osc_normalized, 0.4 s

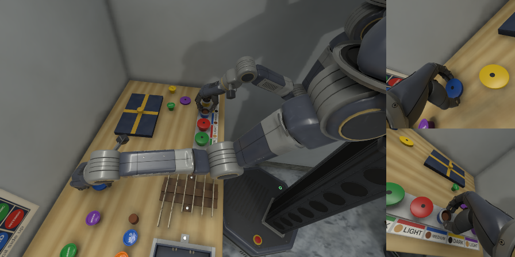R 432 41 65, 1 1 -100, 94 34 1, 28, tips 15 26 124, 24 69 126, 6 68 126, -10 41 62, -22 40 57. L 538 517 15, 1 1 -100, -94 -34 -1, 51, tips 15 -12 125, 24 -78 125, 6 -77 126, -10 -40 60, -21 -39 55. Base. Camera 162 528 595, 36 -53 -77, -80 -60 4

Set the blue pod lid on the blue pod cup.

[-0.007, -0.025, 0.132, 0.000, 0.000, 0.000, 0.29, -0.001, -0.019, 0.000, 0.000, 0.021, 0.000, 0.000, 0.021, 0.000, -0.001, 0.001, 0.011, 0.004, -0.006, 0.005, 0.001, 0.001, 0.154, 0.000, 0.000, 0.000, 0.25, 0.000, 0.000, 0.000, 0.000, 0.000, 0.000, 0.000, 0.000, 0.000, 0.000, -0.005, -0.008, -0.003, -0.008, -0.018, 0.000, 0.000, 0.000]
